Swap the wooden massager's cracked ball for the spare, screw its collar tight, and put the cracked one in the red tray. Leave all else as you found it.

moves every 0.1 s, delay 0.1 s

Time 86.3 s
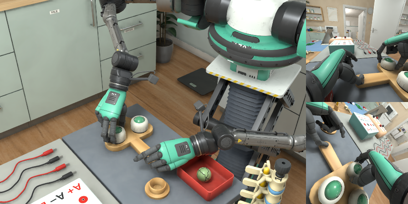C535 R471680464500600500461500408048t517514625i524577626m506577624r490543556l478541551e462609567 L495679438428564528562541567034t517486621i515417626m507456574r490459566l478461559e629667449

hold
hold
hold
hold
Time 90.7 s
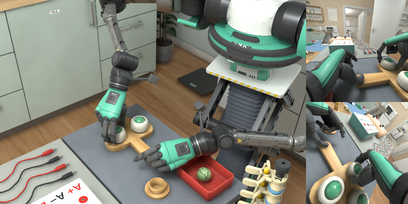C535 R471679464500600500461500408048t517514625i524577626m506577625r490543556l478541551e462609567 L495679438428564528562541567034t517486621i515417626m507456574r490459566l478461559e629667449

hold
Rt511534491m500486496
hold
hold
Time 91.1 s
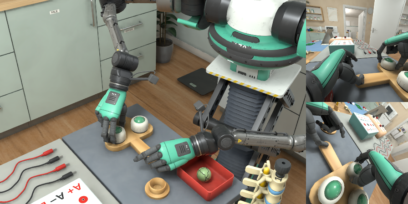C535 R471679464500600500461500408048t517514625i524577626m506577625r490543556l478541551e462609567 L495679438428564528562541567034t517486621i515417626m507456574r490459566l478461559e629667449

hold
hold
hold
hold
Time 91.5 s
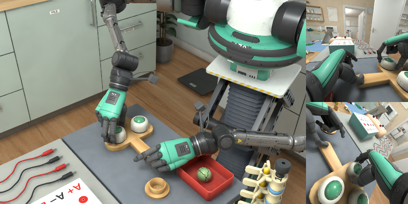C535 R471679464500600500461500408048t517514625i524577626m506577625r490543556l478541551e462609567 L495679438428564528562541567034t517486621i515417626m507456574r490459566l478461559e629667449

hold
hold
hold
hold
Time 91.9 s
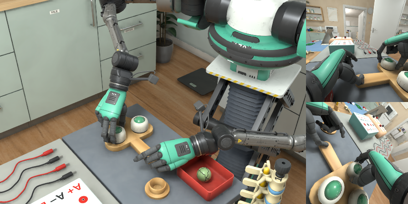C535 R471679464500600500461500408048t517514625i524577626m506577625r490543556l478541551e462609567 L495679438428564528562541567034t517486621i515417626m507456574r490459566l478461559e629667449

hold
hold
hold
hold
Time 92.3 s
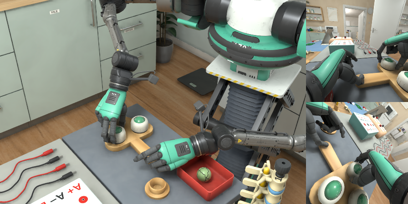C535 R471679464500600500461500408048t517514625i524577626m506577625r490543556l478541551e462609567 L495679438428564528562541567034t517486621i515417626m507456574r490459566l478461559e629667449

hold
hold
hold
hold
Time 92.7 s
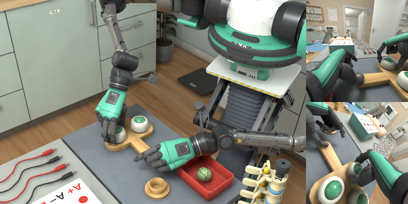C535 R471679464500600500461500408048t517514625i524577626m506577625r490543556l478541551e462609567 L495679438428564528562541567034t517486621i515417626m507456574r490459566l478461559e629667449

hold
hold
hold
hold
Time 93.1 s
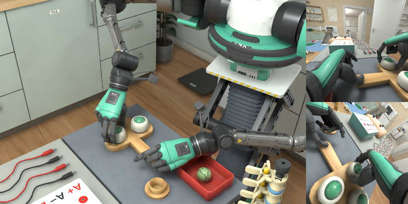C535 R471679464500600500461500408048t517514625i524577626m506577625r490543556l478541551e462609567 L495679438428564528562541567034t517486621i515417626m507456574r490459566l478461559e629667449

hold
hold
hold
hold
